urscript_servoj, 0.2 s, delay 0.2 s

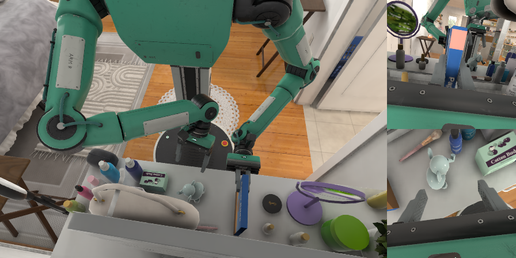R joints 72 -5 -115 112 -137 102 141, 376 76 141, 53 -16 -83, -29 -96 0, 86. L joints -23 33 -29 111 -111 -46 -54, 442 255 145, 98 -1 21, 0 -100 0, 18. Torso joints 773. Camera 672 163 831, -53 -12 -84, -15 99 -5
servoj([1.2618, -0.0803, -2.0148, 1.9587, -2.3955, 1.7886, 2.4694]) # right
rq_move(56) # right
servoj([-0.4068, 0.5774, -0.5122, 1.9396, -1.9363, -0.8016, -0.9366]) # left
rq_move(214) # left
set_torso([0.773])

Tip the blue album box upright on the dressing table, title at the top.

servoj([-0.3945, 0.5751, -0.5251, 1.9086, -1.9567, -0.8192, -0.9104]) # left
rq_move(255) # left
